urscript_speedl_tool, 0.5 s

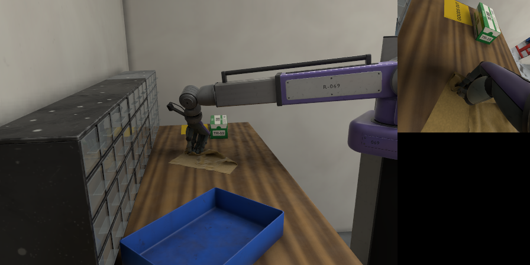R -45 399 1145, -26 95 -16, 50 27 82, 0, tips 17 45 121, 21 61 122, 4 52 124, -13 54 120, -29 56 107. Camera 423, -1 28 96, 100 3 0

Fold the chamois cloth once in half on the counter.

speedl(in_tool([0.003, -0.003, -0.021, 0.00, 0.00, 0.00]), a=5)
rq_move(183)
set_thumb([-0.001, -0.024, 0.003])
set_index([0.000, 0.007, 0.001])
set_middle([0.000, 0.017, -0.002])
set_ring([0.000, 0.015, -0.002])
set_little([0.001, 0.020, 0.000])
